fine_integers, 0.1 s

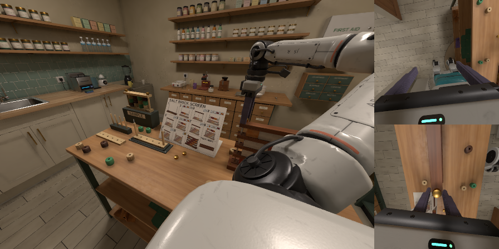R 109 -640 283, 0 0 -100, 19 98 0, 40. L 363 85 492, 0 0 -100, 0 -100 0, 128. Base. Head -63 29. Camera 111 -81 526, 40 -78 -48, -89 -45 0
10870,-63970,28347,3011,31227,-32,3967,36304,8460,49199,31412,-4,5,12800,0,0,0,-10986,4996

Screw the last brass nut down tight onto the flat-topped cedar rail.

10914,-63836,28347,2602,31264,-31,3967,36297,8461,49192,31411,-3,5,12800,23,2,2,-10983,4997
